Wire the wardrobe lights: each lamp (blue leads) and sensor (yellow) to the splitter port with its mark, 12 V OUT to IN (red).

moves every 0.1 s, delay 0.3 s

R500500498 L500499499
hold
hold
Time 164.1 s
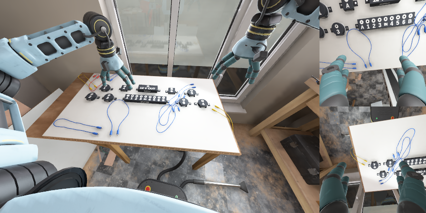C551 R573566339500600500402500520112t519434631i519566631m481566631r481434631e601524268 L453585352500600500598500480112t519566631i519434631m481434631r481566631e402541296 E512550

hold
R501499499
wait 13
R501500498501499500500t500501500i500499500m500499500r500501500 L500500498501500500500t500499500i500501500m500501500r500499500
R506505494503492499500t500512500i500488500m500488500r500512500 L495504498506498499500t500488500i500512500m500512500r500488500
R512510490506482498500 L488509498511495497500
R521516484509471497500t500511500i500489500m500489500r500511500 L480514497518491495500t500489500i500511500m500511500r500489500
R527521480511463495500t500511499i500490499m500490499r500510499 L474518496524489493500t500489500i500511500m500511500r500489500
R531524478512459492500t500511497i500489499m500489499r500511499 L471520495527488491500t500489497i500511499m500511499r500489499
R531525479512457490500t500511492i500489495m500489495r500511495 L471522495527488490500t500489493i500511495m500511495r500489495
R530524481511457488500t500516483i500488487m500488487r500512487 L471522495527488489500t500486485i500511488m500511488r500489488
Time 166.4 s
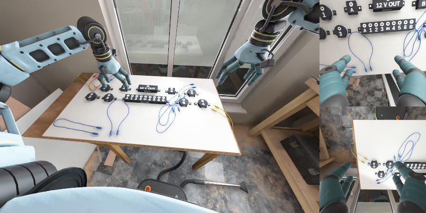C551 R577569337501600506400501501092t519446631i519555632m481555632r481446632e607525263 L450588352503599512599499485093t519554631i519445631m481445631r481555631e395544290 E512550

R530524482511458486500t500515484i500483483m500484483r500516483 L471522495527489488500t500485483i500517482m500517482r500483482
R530523483511458484500t500512488i500486485m500486485r500514485 L470523494527490487500t500488487i500514485m500514485r500486485
R529522483511459483500t500509493i500489489m500489489r500511489 L471522493526491487500t500491491i500511488m500511488r500489488e490523434
R528521483510460481500t500507496i500492493m500491493r500509493 L476518493521493488500t500492496i500509493m500509493r500491493e496518446
R527521483510460479500t500502498i500493496m500493496r500507496 L482514495516495491500t500497498i500507496m500507496r500493496e500513462
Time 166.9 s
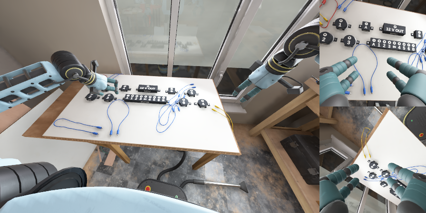C551 R592582329506595529426524438047t519470615i519533619m481534619r481466619e625538243 L435598352511582556599485502048t519531615i519466619m481466619r481534619e379558259 E512550

R526521484509461477500t500503499i500498498m500498498r500502498 L490508497509497495500t500496499i500502498m500502498r500498498
R525520485509462475500i500497499m500498499r500502499 Li500503499m500503499r500497499
R524519484509463473500t500502499i500497498m500497498r500503498 L499501499t500498499i500503498m500503498r500497498
R523518483509464472500t500501500i500498500m500498500r500502500 Li500501500m500501500r500499500
R522518482508466471500i500499500m500499500r500501500 Li500501500m500501500r500499500
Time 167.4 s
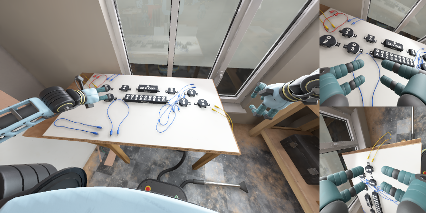C551 R605591323510586550486550415029t519478609i519523610m481523610r481477610e630551224 L427604351516562576595470505029t519522609i519477610m481477610r481523609e378564244 E512550

R521518482508467469500e489531456
R520519481508468467500e485529455 Lt500500501
R518518482508470468500
R514516483506476472500
R510511487504483479500
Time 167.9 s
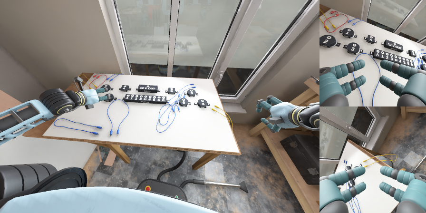C551 R615599316514573567554551433025t519479609i519521609m481521609r481479609e627564203 L427605350516562577595470505026t519521608i519479609m481479609r481521609e378564244 E512550

R506506492502490487500
hold
hold
hold
hold
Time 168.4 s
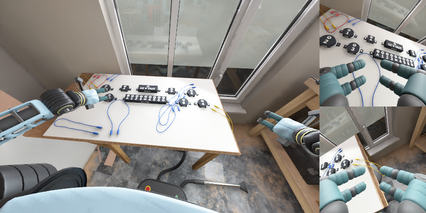C551 R620605311516563576585531457025t519479609i519521609m481521609r481479609e622568193 L427605351516562577595470505026t519521609i519479609m481479609r481521609e378564244 E512550

hold
L500499498
hold
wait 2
L500502495495501501500
L501505491488501502500
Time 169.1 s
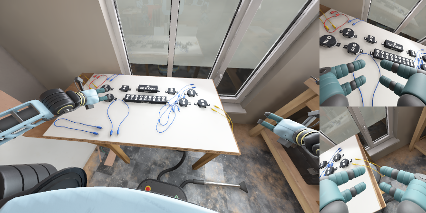C551 R620605311516562577585530458025t519479609i519521609m481521609r481479609e622568193 L427605350516562577595470505026t519521609i519479609m481479609r481521609e378564244 E512550

L503509486480502503500
L505512483475502504500t500495500i500505500m500505500r500495500
L506515480471503505500
L506515479470504505500i500505500m500505500r500495500
L506515478470504505500t500496497i500505497m500505497r500495497
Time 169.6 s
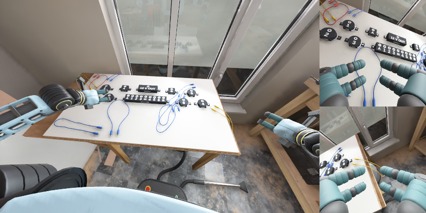C551 R620605311516562577585530458025t519479609i519521609m481521609r481479609e622568193 L428608346515577562596474509024t519520609i519480609m481480609r481520609e378562248 E512550

L505515477470504505500t500499500i500501500m500501500r500499500
L505517476469504505500
L505523475471503504500
L506537475478502503500
L505551475
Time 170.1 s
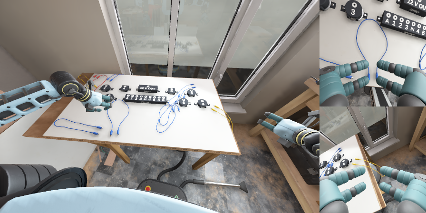C551 R620605311516562577585530458025t519479609i519521609m481521609r481479609e622568193 L430616335511597521598486512014t519515609i519485608m481485608r481515608e379558262 E512550

L503550479495501501500
R499499498 L502539484
L501522491
hold
L500502498
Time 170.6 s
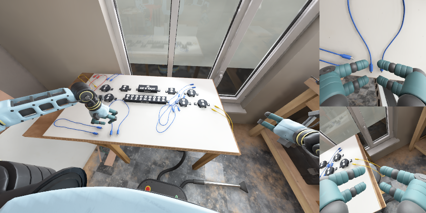C551 R620605310516562577585530458025t519479609i519521609m481521609r481479609e622568193 L432635326508600501599492512015t519515609i519484609m481484609r481516609e381558268 E512550

hold
hold
L500509501t500498499i500502499m500502499r500498499
L500517503t500494496i500509495m500509495r500491495
L500522503t500498498i500503498m500503498r500497498
L500520501t500493496i500510494m500510494r500490494
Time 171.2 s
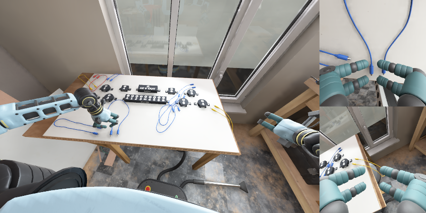C551 R620605310516562577585530458025t519479609i519521609m481521609r481479609e622568193 L432637325508600501599492512015t519515609i519485609m481485609r481516609e381559269 E512550

L500518499t500500501i500501501m500501501r500499501
L499515498t500496498i500507497m500507497r500493497
L499512499t500502503i500496504m500496504r500504504
L500510500t500502503i500496504m500496504r500504504
L500507500
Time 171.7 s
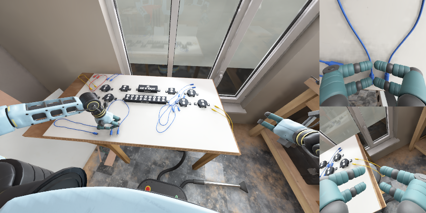C551 R620605310516562577585530458025t519479609i519521609m481521609r481479609e622568192 L432646326508600501599492512000t519509606i519493605m481493605r481507605e382560272 E512550

L500505499
Li500497503
hold
Li500496504
Li500495505
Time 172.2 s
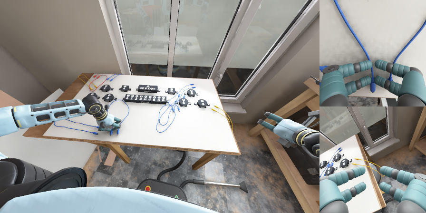C551 R620605311516562577585530458025t519479609i519521609m481521609r481479609e622568193 L432650326508600501599492512004t519511609i519491606m481490608r481511609e383561274 E512550

Lm500498502
Li500494506
hold
Li500494507
Li500493507m500498503
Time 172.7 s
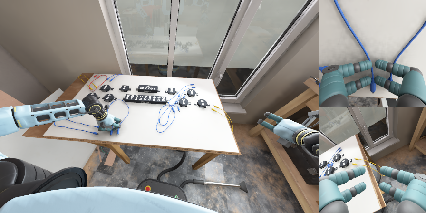C551 R620605311516562577585530458025t519479609i519521609m481521609r481479609e622568193 L432650326508600501599492512004t519511609i519491606m481489608r481511609e383561274 E512550

L499504499i500493508
L499506499t500495500i500501505m500504502r500495500
L499506499i500503503m500504501
Lt500495500i500503502m500504501r500497500
Lt500495500i500497502m500499501r500501500
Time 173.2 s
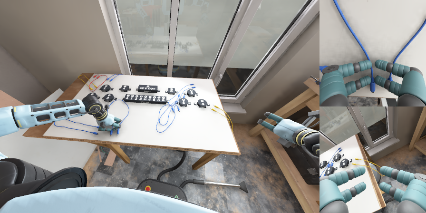C551 R620605311516562577585530458025t519479609i519521609m481521609r481479609e622568193 L432649326508600502599492512004t519511609i519490607m481489609r481511609e383561274 E512550

L501505499t500495500
L501503499t500495500
L500501499t500497497i500503499m500505497r500494496
L499500499t500493493i500512493m500513491r500486490
L499498499t500489488i500518486m500519483r500480482
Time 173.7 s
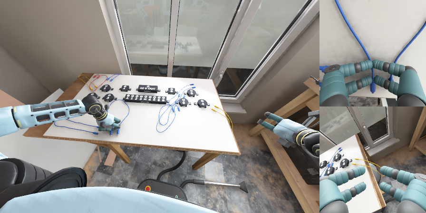C551 R620605311516562577585530458025t519479609i519521609m481521609r481479609e622568193 L432649326508600502599492512000t519504609i519491607m481491608r481510609e383561274 E512550

L500494499
L501490499t500490491i500515489m500515487r500485487
L500484499t500490490r500485486
L500480499t500489490i500516488m500516486r500484486
L500477499i500516487m500516485r500483484
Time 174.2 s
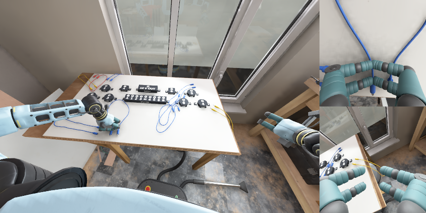C551 R620605310516562577585530458025t519479609i519521609m481521609r481479609e622568192 L432648326508600501599492512000t519503608i519494606m481494607r481506607e383560273 E512550

L500478500t500488489m500517484
L500485499i500517486
hold
hold
hold
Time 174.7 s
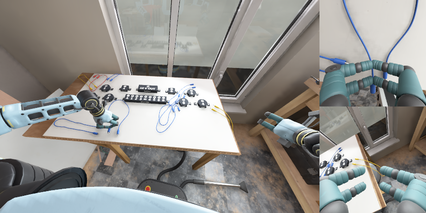C551 R620605310516562577585530458025t519479609i519521609m481521609r481479609e622568193 L432640326508600501599492512000t519503608i519494606m481494608r481506608e381559270 E512550

L499490502505501498500
L499478505511503496500
L498462508518505495500m500517483
L497453511523507494500
L494454516526507494500
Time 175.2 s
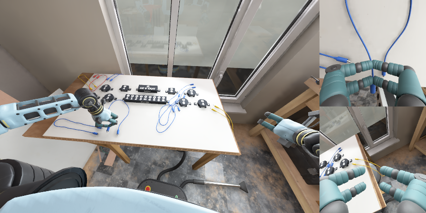C551 R620605310516562577585530458025t519479609i519521609m481521609r481479609e622568192 L432636326510599506599489510000t519503608i519494606m481494608r481506608e380559266 E512550

L492462524527507494500
L488474534528507494500
L484484541528507495500
L482490545529507496500e500504489
L481492546529506496500e500505496
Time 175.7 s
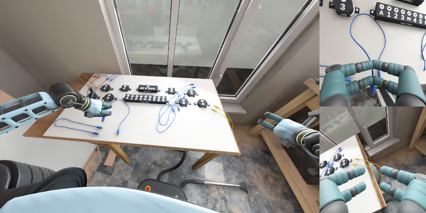C551 R620605311516562577585530458025t519479609i519521609m481521609r481479609e622568193 L430619335520591538598480496000t519503608i519494606m481494608r481506608e377558253 E512550

L481492546529505497500r500483483e500505501
L480492545529505497500
L480492545530504498500
L480493544530503498500
L480493544530503499500
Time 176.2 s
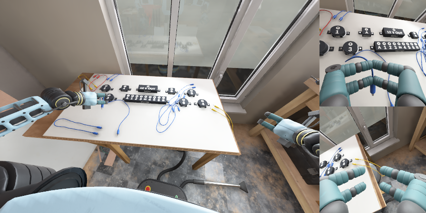C551 R620605311516562577585530458025t519479609i519521609m481521609r481479609e622568193 L423614356530566569595480477000t519503608i519494606m481494608r481506608e377559249 E512550

L479493544530502499500
L478494544530501499500
L479498543529500499500
L486517538523500500500
L495536531515499500500e527520555
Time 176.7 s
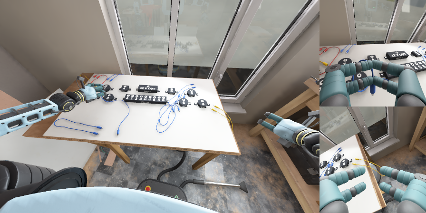C551 R620605311516562577585530458025t519479609i519521609m481521609r481479609e622568193 L414609378536525590593492465000t519503608i519494606m481494608r481506608e379560263 E512550

L501542522e527523546
L504536513
L503521506
hold
hold
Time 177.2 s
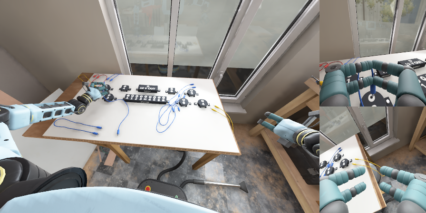C551 R620605310516562577585530458025t519479609i519521609m481521609r481479609e622568192 L411620391537505593593499463000t519503608i519494606m481495608r481506608e388565281 E512550

hold
hold
L498501500
L497503501
L498505502
L500506503
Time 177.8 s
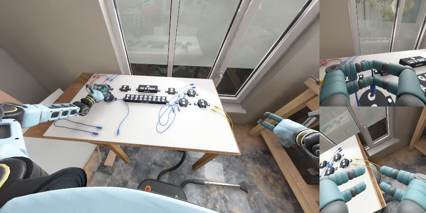C551 R620605310516562577585530458025t519479609i519521609m481521609r481479609e622568192 L411624392535505593593500464000t519503608i519494606m481494608r481506608e391568286 E512550

L501506503
L501505502
L501505501
L501505501
L501504501
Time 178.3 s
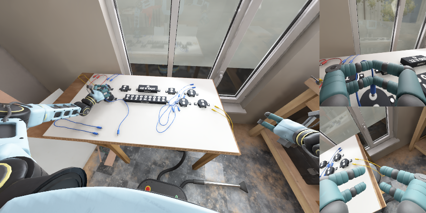C551 R620605310516562577585530458025t519479609i519521609m481521609r481479609e622568192 L411626394536505593593499464000t519503608i519494606m481494608r481506608e393570288 E512550

L500504501
L500503499
L499503496
L498502494
L498502493
